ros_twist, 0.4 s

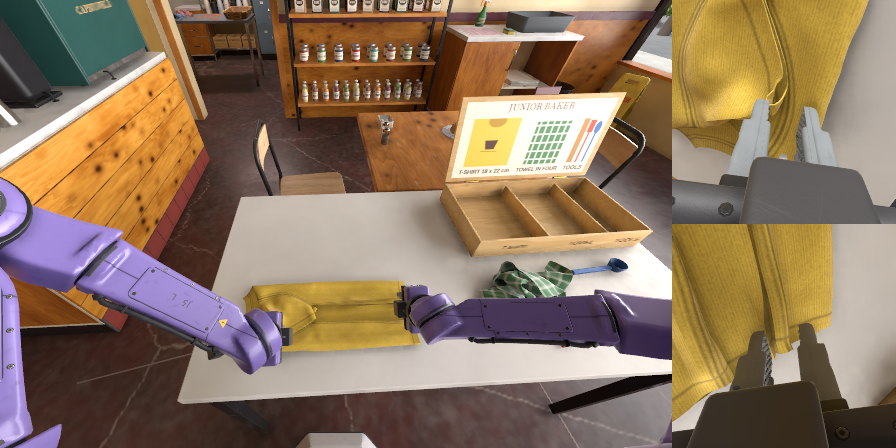R 454 -174 35, 58 3 -81, 81 4 58, 24. L 364 135 41, 38 2 -92, -92 -5 -38, 24. Base. Head 0 46. Camera 131 0 653, 70 0 -72, 0 -100 0

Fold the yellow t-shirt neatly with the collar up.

right_twist: {linear: {x: -0.065, y: -0.005, z: 0.041}, angular: {x: 0.07, y: 0.45, z: -0.20}}
right_gripper: {position: 0.024}
left_twist: {linear: {x: -0.013, y: -0.014, z: 0.048}, angular: {x: 0.02, y: 0.35, z: -0.15}}
left_gripper: {position: 0.024}
cmd_vel: {linear: {x: 0.000, y: 0.000}, angular: {z: 0.000}}
head: {pan: 0.00, tilt: 0.00}
